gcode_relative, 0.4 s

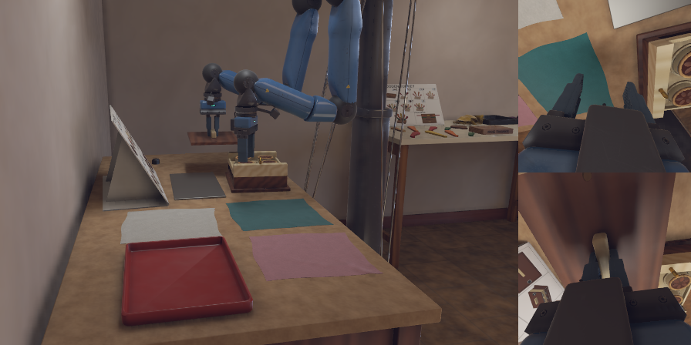R 449 -144 153, 1 -1 -100, -100 -6 -1, 18. L 367 244 144, 0 0 -100, -39 -92 0, 64. Base. Camera 546 1728 460, -14 -96 -24, -99 14 1

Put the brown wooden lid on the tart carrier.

T1 G91 G1 X-44.5 Y56.7 Z0.3 A0.3 B-0.2 C-0.9 S0.3
